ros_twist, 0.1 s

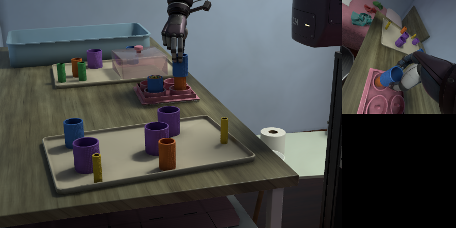R 378 -225 125, 0 -2 -100, 45 89 -1, 38, tips 13 11 105, 20 62 106, 5 62 105, -8 36 47, -18 35 42. Base. Camera 745 1162 475, -22 -91 -34, -97 24 -2

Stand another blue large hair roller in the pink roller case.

twist: {linear: {x: 0.001, y: 0.003, z: -0.027}, angular: {x: 0.00, y: 0.00, z: 0.00}}
gripper: {position: 0.023}
thumb: {thumb_x: 0.000, thumb_y: 0.000, thumb_z: 0.000}
index: {index_x: 0.000, index_y: 0.000, index_z: 0.000}
middle: {middle_x: 0.000, middle_y: 0.000, middle_z: 0.000}
ring: {ring_x: 0.000, ring_y: 0.000, ring_z: 0.000}
little: {little_x: 0.000, little_y: 0.000, little_z: 0.000}
cmd_vel: {linear: {x: 0.000, y: 0.000}, angular: {z: 0.00}}
